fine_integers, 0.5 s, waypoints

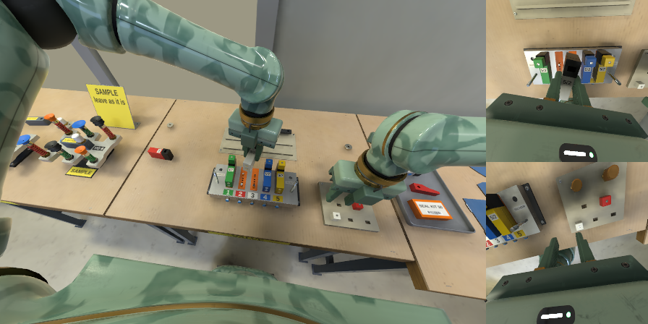R 342 -206 119, 1 1 -100, -7 -100 -1, 34. L 430 19 146, 0 1 -100, -26 -97 -1, 21. Base. Camera 157 9 495, 57 7 -82, 13 -99 0
34160,-20573,11926,-31318,1122,-74,3384,42988,1877,14628,-31018,4134,51,2132,0,0,0

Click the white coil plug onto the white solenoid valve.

32945,-23806,7036,-31395,1217,-89,3384,41677,422,8897,-31360,119,85,28,48,70,3
